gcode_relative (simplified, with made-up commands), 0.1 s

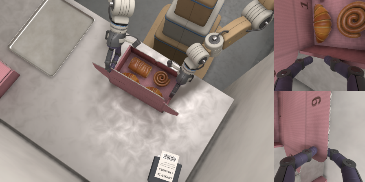R 626 -140 314, 71 14 -70, 71 -4 71, 8, tips 0 -12 146, 0 12 147. L 548 106 103, 53 -6 -85, -85 4 -53, 22, tips 0 18 145, 0 -21 146. Base. Camera 860 101 1360, -19 -11 -98, -47 88 -1

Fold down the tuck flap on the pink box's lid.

T1 G91 G1 X-2.9 Y0.0 Z-1.9 A-0.2 B-2.4 C0.0 S0.0
T1 M100 (thumb) 0.0 3.6 -1.7
T1 M100 (index) 0.0 -5.7 -3.5
T2 G91 G1 X0.0 Y0.0 Z0.0 A0.0 B0.0 C0.0 S28.1
